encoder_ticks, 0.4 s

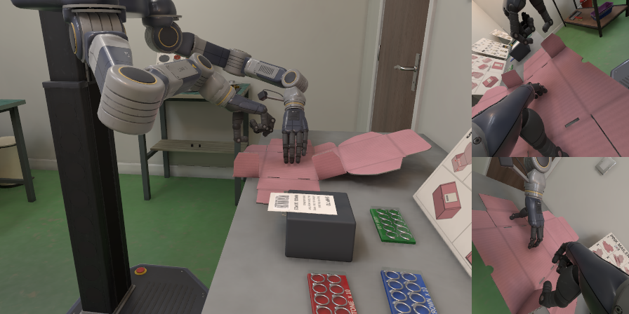R joints 50 70 -104 128 21 -70 62, 416 -80 894, 22 -1 -98, 89 42 20, 25, tips 16 19 106, 16 75 108, 6 44 74, -10 40 66, -21 39 59. L joints 37 71 -95 74 105 -58 -63, 499 82 806, 2 0 -100, -1 100 0, 96, tips 15 23 116, 21 -117 117, 5 -118 114, -12 -119 114, -28 -116 94. Torso joints 534. Base. Camera 509 -1001 1158, -15 94 -32, 99 16 -1
2614,2849,861,3509,2292,1251,2751,25,16,19,106,16,75,108,6,44,74,-10,40,66,-21,39,59,2472,2854,964,2891,3246,1386,1337,96,15,23,116,21,-117,117,5,-118,114,-12,-119,114,-28,-116,94,534,0,0,2048

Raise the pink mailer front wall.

2500,2738,859,3526,2158,1004,2936,28,16,17,106,16,77,108,6,44,74,-10,40,66,-21,39,59,2457,2841,949,2866,3236,1387,1328,96,15,8,122,21,-109,120,4,-118,117,-12,-120,114,-29,-117,93,532,0,0,2048
